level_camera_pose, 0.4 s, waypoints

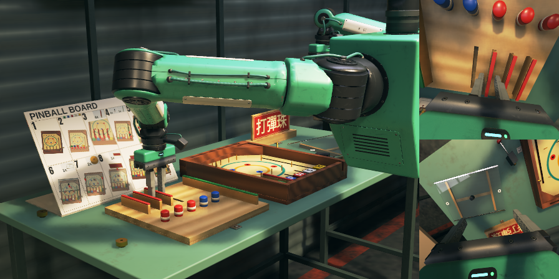R 401 270 2030, 0 100 0, -86 0 -51, 110. L -156 496 1481, 0 100 0, -68 0 -73, 25. Base. Camera 519, -1 23 97, 100 2 0
R600568757500600500414500449110 L461624620500600500432500427025 B500500500

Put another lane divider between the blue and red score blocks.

L461624620500600500432500427000
